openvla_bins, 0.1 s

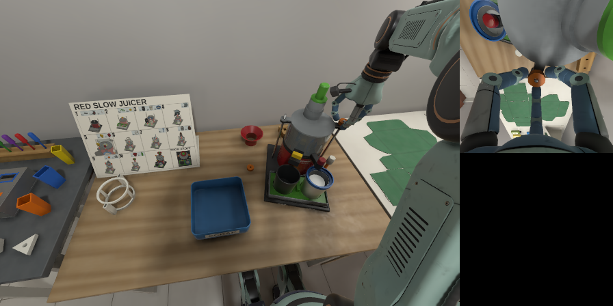R 373 -104 584, 0 63 78, 40 -71 58, 33, tips 0 -24 147, 22 12 146, -21 12 147. Base. Head -8 51. Camera 644, 0 -63 -78

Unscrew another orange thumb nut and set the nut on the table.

128 128 128 128 128 128 18 128 131 128 125 126 128 130 127 128 128 128 128 128 128
